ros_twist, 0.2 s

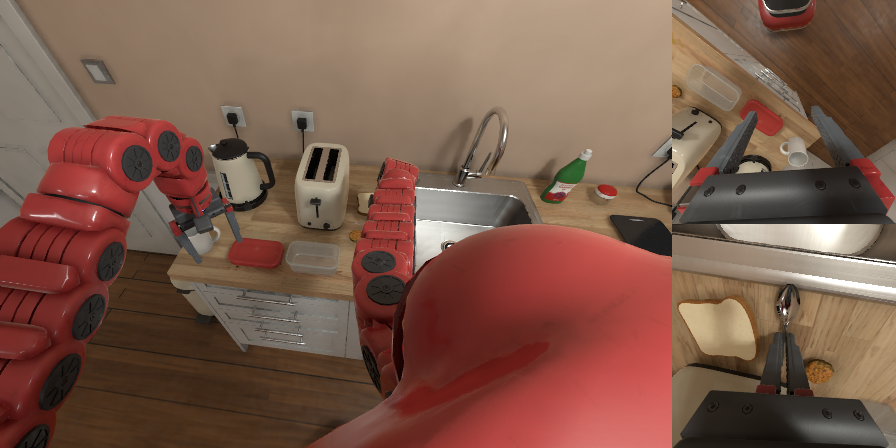R 590 -557 17, 20 0 -98, -72 68 -15, 5. L 590 -70 275, 0 0 -100, 0 100 0, 80. Camera 147 -50 772, 52 -40 -76, -61 -79 0

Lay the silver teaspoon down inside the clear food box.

right_twist: {linear: {x: -0.006, y: 0.025, z: 0.100}, angular: {x: 0.00, y: 0.00, z: 0.00}}
right_gripper: {position: 0.000}
left_twist: {linear: {x: 0.000, y: 0.000, z: 0.000}, angular: {x: 0.00, y: 0.00, z: 0.00}}
left_gripper: {position: 0.080}
